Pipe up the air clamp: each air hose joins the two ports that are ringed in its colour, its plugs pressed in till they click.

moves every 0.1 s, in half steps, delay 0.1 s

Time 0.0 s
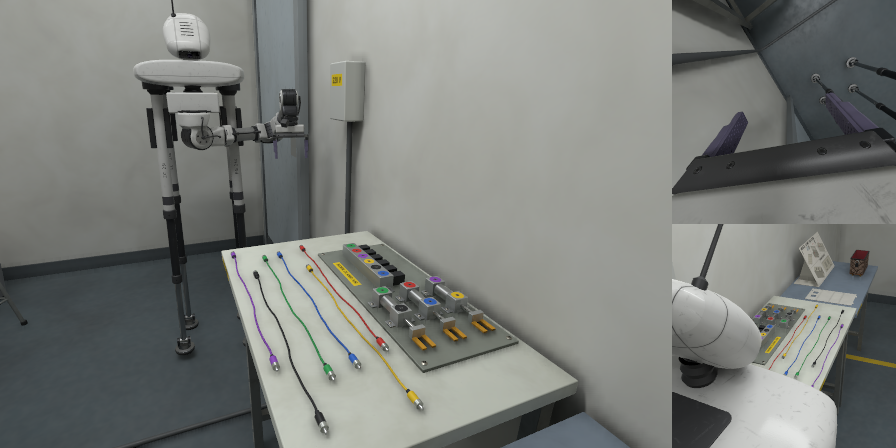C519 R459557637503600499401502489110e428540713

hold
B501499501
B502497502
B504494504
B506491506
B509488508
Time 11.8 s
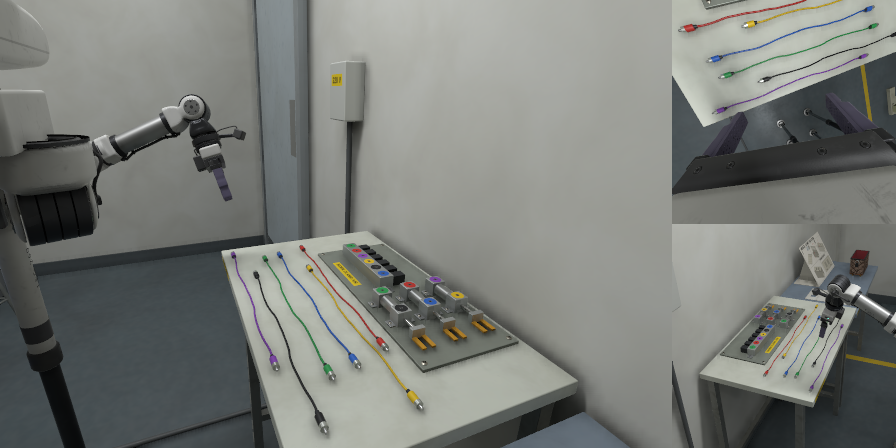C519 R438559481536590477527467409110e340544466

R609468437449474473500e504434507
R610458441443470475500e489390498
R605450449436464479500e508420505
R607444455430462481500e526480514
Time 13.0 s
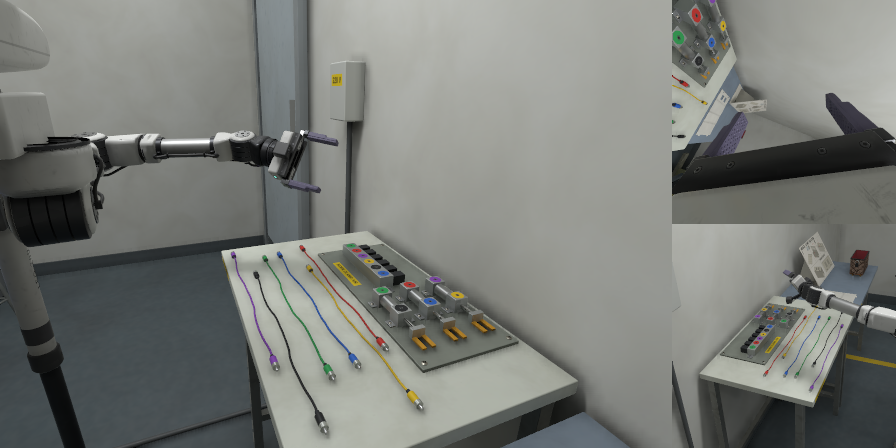C519 R502533466592511463531423555110e359530475

R562528548415454517500
R548512512434470509500
R537502483450484504500
R532498468457492504500e528520510
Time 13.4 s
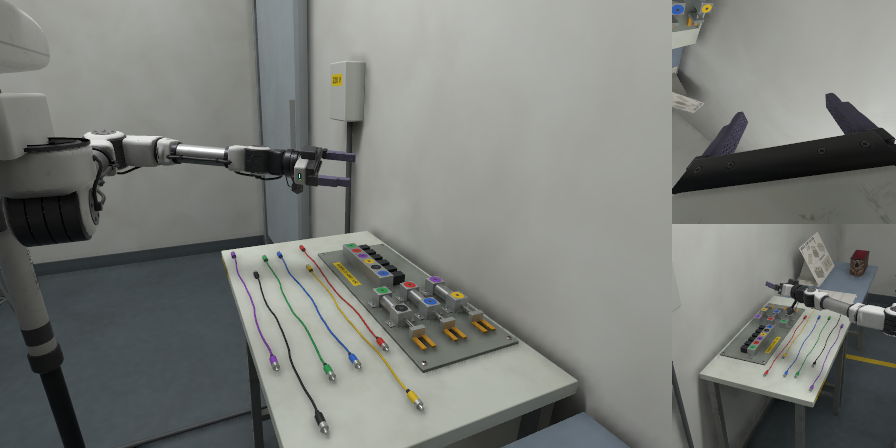C519 R516537475599506489513472595110e367529478

R530506462458496508500e533520510
R525518469455494515500e530528509
R519530504448486519500
R509548547435476525500e513546506
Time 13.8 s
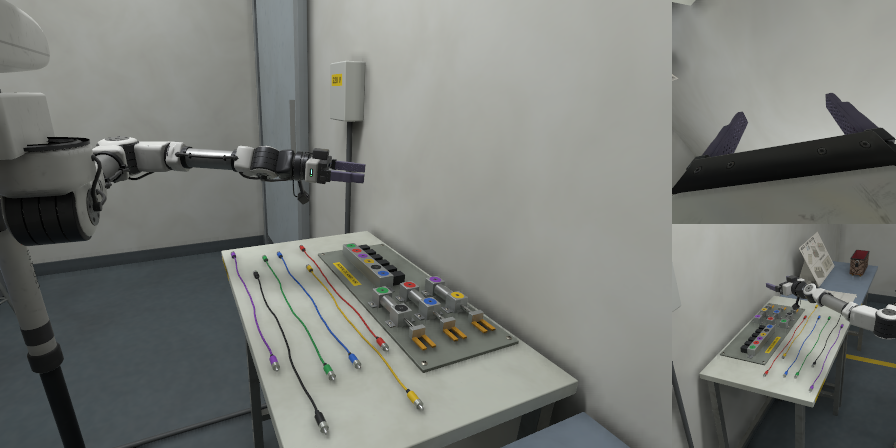C519 R522538468599509492508503600110e374534480

R496568574427470531500e506560501
R485586572421470537500e502566499
R480596551415474541500e511560498
R485604514403480546500e523554499
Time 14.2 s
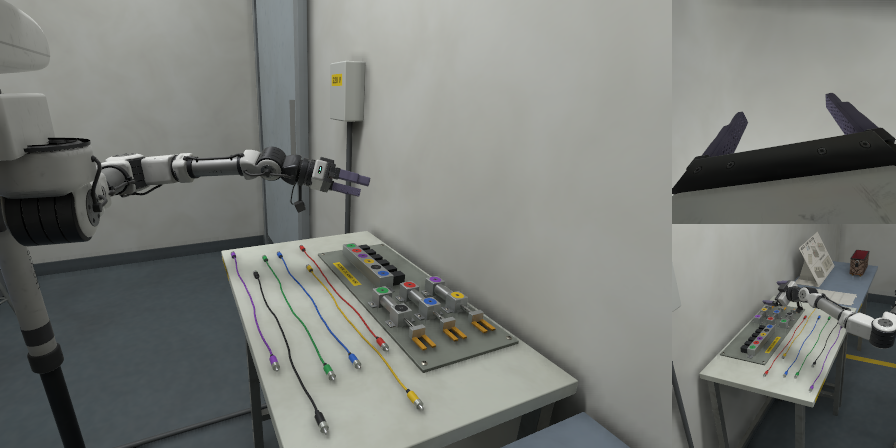C519 R522551480596528502484549585110e375545481

R493606471397484550500e540550500
R496600438394488554500e548544500
R492584417397492557500e554538499
R484562405401496557500e553536497
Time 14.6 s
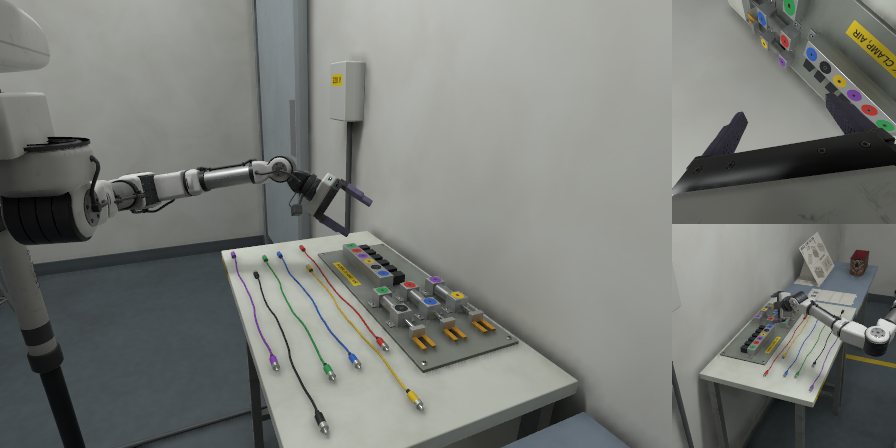C519 R520572477582554483453582532110e382555481

R476542401410502556500e549534495
R474528400415506557500e551534493
R481516405427506557500e555524493
R498514416449502554500e559508495
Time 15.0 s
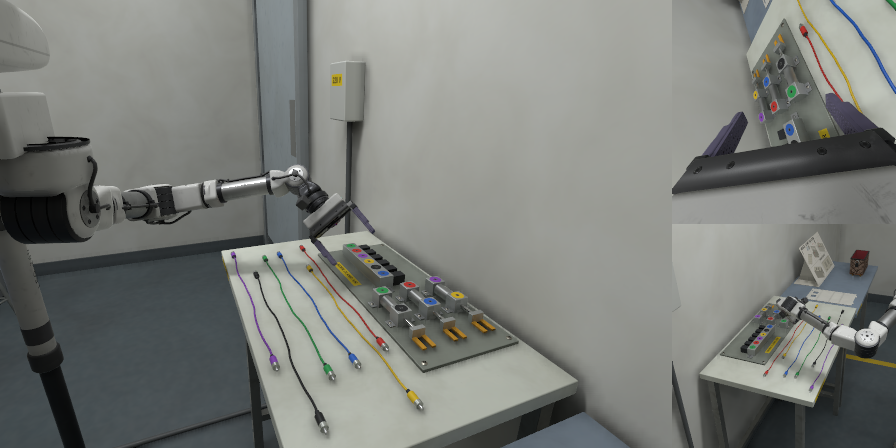C519 R516582458559558444422560481110e393563480

R513516432475498547500e558488498
R522522445493494540500e555478500
R526522455500490533500e550472501
R525520462504490528500e547476498
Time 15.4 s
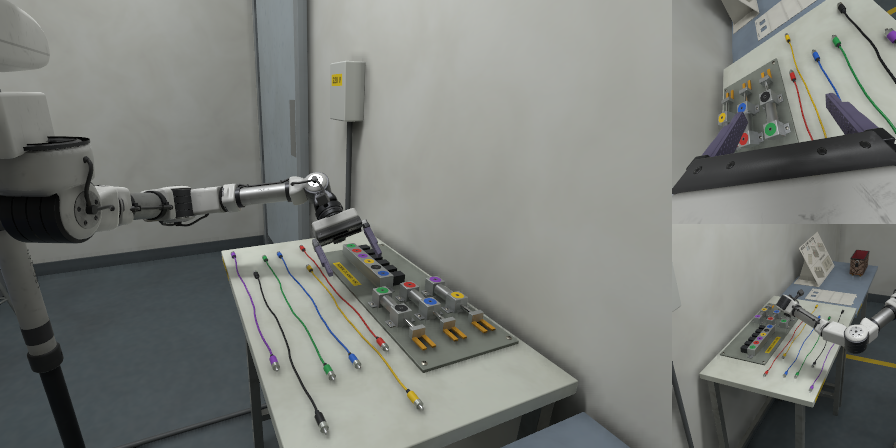C519 R517586442539560430408524469110e404562479

R522516467504490524500
R519514471504492521500
R517512475505492518500
R512510478504494514500
